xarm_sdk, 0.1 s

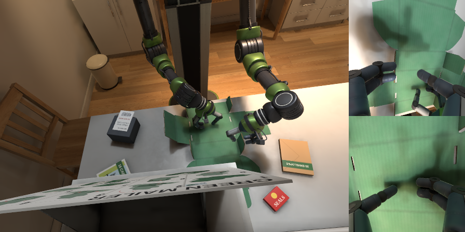R 510 39 7, 20 12 -97, 6 -99 -11, 35, tips 0 -26 130, 12 25 130, -12 26 130. L 643 148 91, 9 -25 -96, 1 -97 25, 38, tips 0 28 130, 12 -27 131, -12 -27 131. Base. Camera 965 -42 806, -55 -9 -83, 3 99 -12
right.set_servo_cartesian([510.1, 39.3, 7.1, -173.8, -11.6, 2.3])
right.set_gripper_position(233)
right.move_thumb(0.0, -26.2, 129.6)
right.move_index(11.5, 25.4, 130.4)
right.move_middle(-11.5, 25.5, 130.0)
left.set_servo_cartesian([642.6, 148.1, 91.3, 165.5, -4.8, 2.1])
left.set_gripper_position(256)
left.move_thumb(0.0, 27.8, 129.6)
left.move_index(11.5, -27.2, 130.5)
left.move_middle(-11.5, -27.4, 130.6)
base.move(0.0, 0.0, 0.0)

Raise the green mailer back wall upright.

right.set_servo_cartesian([509.6, 38.1, -3.8, -173.1, -11.8, 2.4])
right.set_gripper_position(297)
right.move_thumb(0.0, -26.5, 129.7)
right.move_index(11.5, 25.7, 130.5)
right.move_middle(-11.5, 42.6, 139.0)
left.set_servo_cartesian([676.9, 142.7, 90.8, 160.1, -13.9, 2.2])
left.set_gripper_position(235)
left.move_thumb(0.0, 24.7, 129.4)
left.move_index(11.5, -24.1, 130.5)
left.move_middle(-11.5, -24.3, 130.5)
base.move(0.0, -0.1, 0.0)
